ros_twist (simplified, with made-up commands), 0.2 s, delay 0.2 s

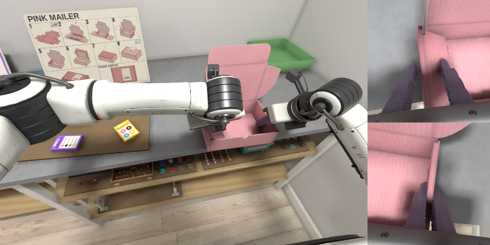R 483 -343 826, 51 0 -86, 1 -100 1, 9. L 480 -142 857, 51 -13 -85, 1 -99 16, 42. Base. Head -9 49. Camera 146 -11 1260, 65 -10 -75, -15 -99 0

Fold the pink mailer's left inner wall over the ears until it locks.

right_twist: {linear: {x: 0.000, y: 0.000, z: 0.000}, angular: {x: 0.00, y: 0.00, z: 0.00}}
right_gripper: {position: 0.000}
left_twist: {linear: {x: 0.002, y: 0.018, z: -0.042}, angular: {x: 0.11, y: 0.00, z: 0.00}}
left_gripper: {position: 0.002}
cmd_vel: {linear: {x: 0.000, y: 0.000}, angular: {z: 0.00}}
head: {pan: 0.00, tilt: 0.00}
